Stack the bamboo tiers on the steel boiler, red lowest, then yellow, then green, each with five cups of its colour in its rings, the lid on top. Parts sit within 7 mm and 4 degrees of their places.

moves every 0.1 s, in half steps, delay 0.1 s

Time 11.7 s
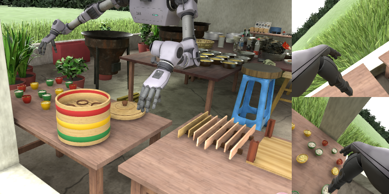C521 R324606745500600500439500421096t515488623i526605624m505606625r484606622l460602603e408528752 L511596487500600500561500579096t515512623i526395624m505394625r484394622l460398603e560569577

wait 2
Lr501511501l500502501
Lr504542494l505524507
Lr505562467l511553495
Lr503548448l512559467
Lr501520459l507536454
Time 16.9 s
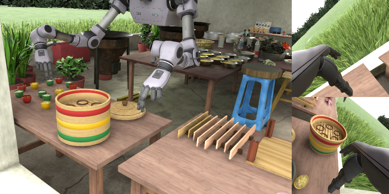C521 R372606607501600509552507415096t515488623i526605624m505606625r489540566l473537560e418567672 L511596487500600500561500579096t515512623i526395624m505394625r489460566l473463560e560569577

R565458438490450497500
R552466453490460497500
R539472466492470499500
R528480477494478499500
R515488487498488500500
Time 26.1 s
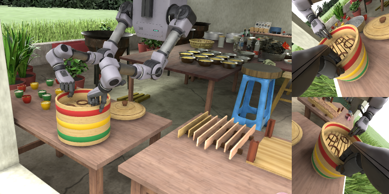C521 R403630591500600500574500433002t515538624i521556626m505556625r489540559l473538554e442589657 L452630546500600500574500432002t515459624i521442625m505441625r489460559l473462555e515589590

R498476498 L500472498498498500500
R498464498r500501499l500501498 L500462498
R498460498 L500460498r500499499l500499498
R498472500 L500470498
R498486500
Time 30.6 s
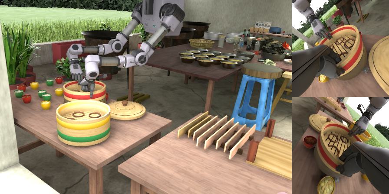C521 R390649699502600501546500411003t515538624i521556627m505556625r488543556l472540551e448587747 L422649640501600501547500412003t515460624i521442625m505442625r488457556l472460551e495588659

hold
Rt500500499i500501499m500501499 L500502500t500500499i500499499m500500499
Rm500501500 Lm500499500
Rt500496500i500505500m500505500 Lt500505500i500495500m500495500
Rt500492500i501511499m500509500r500498505l500498504 L500498500t500511500i501492500m500491500r500502504l500501504
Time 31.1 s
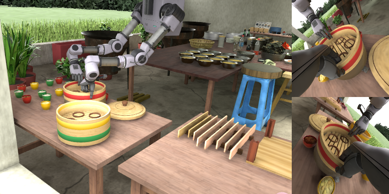C521 R390649699502600501546500411008t515535624i521558626m505558625r488543556l472540551e448587747 L422649640501600501547500412008t515463624i522440625m505439626r488457556l472460551e495588659

R500492500t500490500i501511499m500511500r500499505l501497505 L500492500t500513500i501490500m500490499r500501505l501502505
R500482502t500490500i501509499m500511500r500499505l501498506 L500486500m500494500r500501505l501502506
R503462512500510500500t500490500i501508500m500510500r500499505l500499504 L500488500t500505500i500497500m500498500r500501505
R506446524500522500500t500489500i501509500m500510500r500499505l500500503 L500492500m500501500r500501505l500501503
R509446535500532500500t500489500i501510500m500511500 L502494502m500501500
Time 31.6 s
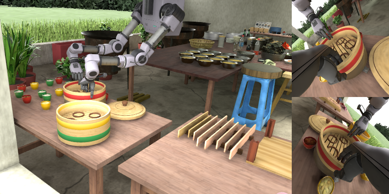C521 R391643700501600501542500409038t515521624i523574625m505575625r489540564l473537558e452591750 L421647640501600501547500412032t515476624i523429625m505429625r489459563l473462558e495588659

R510456541500536500500t500489500i501510500m500511500 L500494502l500500501
R510472543500538500500t500489500i501510500m500511500 L500494500
R510484543500538498500t500489500i501510500m500511500 L500494500
R510494543502538498500t500490500i501509500m500509500 L500494500
R510498541502538500500t500494500m500505500 L500492500
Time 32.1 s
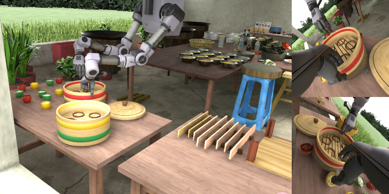C521 R393635711502600501510500400073t515503624i524590625m505592625r489540566l473537559e462600762 L422645640501600501547500412032t515477624i523429625m505430625r489460566l473463559e496588659

R510500541500538500500m500501500 L500490498
R510500543500538500500i500501500 L500492500
R510502545500538500500 L500494502
R510502543500538500500 L500492500
R512500543500540500500 L500490498
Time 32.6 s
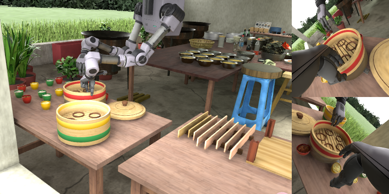C521 R396635722502600500475501403081t515499624i525594625m505595625r489540566l473537559e473605773 L422643640501600501547500412032t515477624i523429625m505430625r489460566l473463559e496588660

R512500541502540500500 L500490498
R510500543502538500500 L500490500
R510500541500538502500 L500490500
R510500543500538502500 L500490502
R512500541500538500500 L500490500
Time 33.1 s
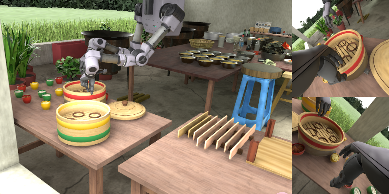C521 R399634734502600500443501418081t515499624i525594625m505595625r489540566l473537559e484607782 L421641640501600501547500412032t515477624i523429625m505430625r489460566l473463559e496588660

R510500541502538500500 L500490500
R508500541502538500500 L498490500
R510500541502538500500 L500492500
R510500543500538502500 L500492500
R510502543500538500500 L500492500
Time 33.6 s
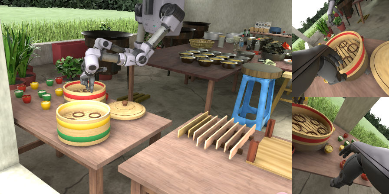C521 R401634744502600500420501440081t515499624i525594625m505595625r489540566l473537559e491607786 L421638640501600501547500412032t515477624i523429625m505430625r489460566l473463559e496588660

R510500541502538500500 L500492500
R510500541502538500500 L500492500
R512500541500538500500 L500492500
R510500543502538500500 L500492500
R510500543502538500500 L500492500
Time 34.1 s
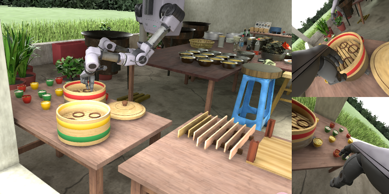C521 R404634756502600499403501476081t515499624i525594625m505595625r489540566l473537559e500607791 L422636640501600501547500412032t515477624i523429625m505430625r489460566l473463559e496588660

R510500541502538500500 L500492498
R510500541502538502500 L500494500
R510500543502538502500 L500494502
R510500541500538500500 L500494500
R510500541500538500500 L500494500
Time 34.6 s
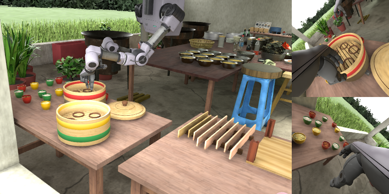C521 R407634766501600500400501507081t515499624i525594625m505595625r489540566l473537559e504606794 L422634640501600501547500412032t515477624i523429625m505430625r489460566l473463559e496588660

R510500541502538500500 L498494500
R510500543502538500500 L500494500
R510500543502538500500 L500494500
R510500543500538500500 L500496500
R510500541500538500500 L500496500
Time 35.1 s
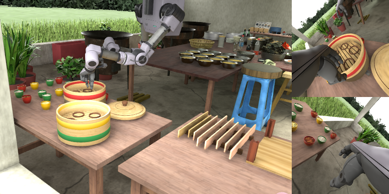C521 R410634779501600500410501544081t515499624i525594625m505595625r489540566l473537559e505605799 L422633640501600501547500412032t515477624i523429625m505430625r489460566l473463559e496588660

R510500541502538500500 L500496500
R510500539502536500500 L500496500
R506500526502524500500
hold
R500500498500500500500
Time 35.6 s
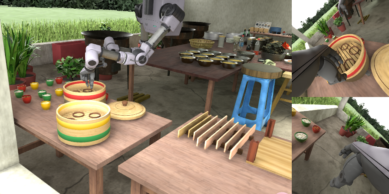C521 R412634787500600500426500567081t515499624i525594625m505595625r489540566l473537559e503604803 L422632640501600501547500412032t515477624i523429625m505430625r489460566l473463559e496588660

hold
R500500500 B500501501
B501507504
B501518511
B502532519
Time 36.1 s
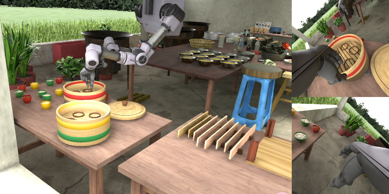C521 R412634786500600500425500567081t515499624i525594625m505595625r489540566l473537559e504604802 L422632639501600501548501412032t515477624i523429625m505430625r489460566l473463559e496588659

B502544526
B503554531
B503560535
B503563538
B502564538
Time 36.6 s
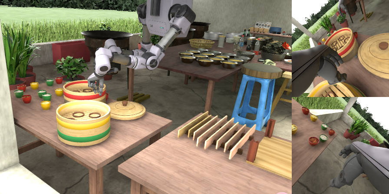C521 R418634748500600500418500558081t515499624i525594625m505595625r489540566l473537559e509604770 L445632603501600501557500418032t515477624i523429625m505430625r489460566l473462559e520588628

B502562537
B502556534
B502548529
B502537522
B502525515
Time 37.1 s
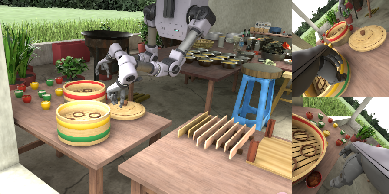C521 R432634707500600500412500547081t515499624i525594625m505595625r489540566l473537559e518604742 L476632566501600501567500426032t515477624i523429625m505430625r489460566l473462559e545588602

B501512508
hold
hold
hold
hold
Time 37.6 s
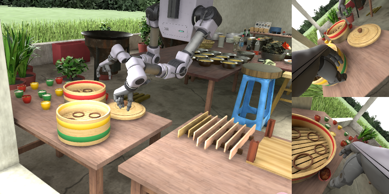C521 R434634701500600500411500545081t515499624i525594625m505595625r489540566l473537559e518604740 L481632562501600502568501427032t515477624i523429625m505430625r489460566l473462559e548588600

hold
hold
R500510500500516500500
R502524500500530500500
R502552498500526500500
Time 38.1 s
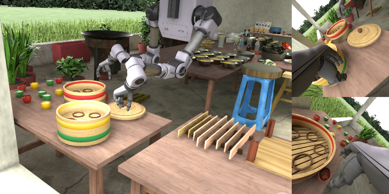C521 R434636701500600500415500552081t515499624i525594625m505595625r489540566l473537559e519605736 L481632561501600502568500427032t515477624i523429625m505430625r489460566l473462559e548588600

R502576500500516500500
R502592502
R502594500
R500582500
R500560500
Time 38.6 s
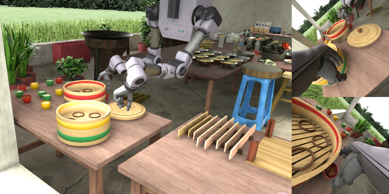C521 R434657701501600500420500561081t515499624i525594625m505595625r489540566l473537559e522606732 L481632561501600501568500427032t515477624i523429625m505430625r489460566l473462559e548588600

R500532500
hold
hold
hold
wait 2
R498500502
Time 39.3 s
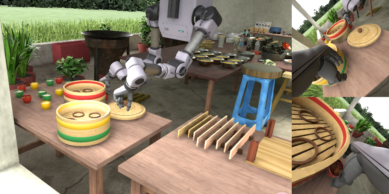C521 R434663701500600500420500560081t515499624i525594625m505595625r489540566l473537559e522606731 L481632561501600501568500427032t515477624i523429625m505430625r489460566l473462559e548588600

hold
hold
hold
R502520500500502500500t500503500i500498500m500498500
R500538502t500507500i499495500m500494500
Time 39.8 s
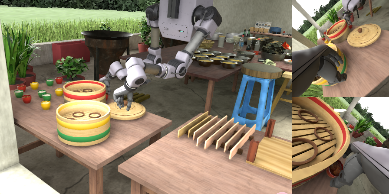C521 R434664701500600500421500561080t515499624i525594625m505595625r489540566l473537559e522606731 L481632561501600501568500427032t515477624i523429625m505430625r489460566l473462559e548588600

R500540500t500510500i499492500m500491500
R500528500t500511500i499490500m500490500
R500514500t500511500i499489500m500490500
Rt500505500i499490500m500490500
Rt500502500i500501500m500501500
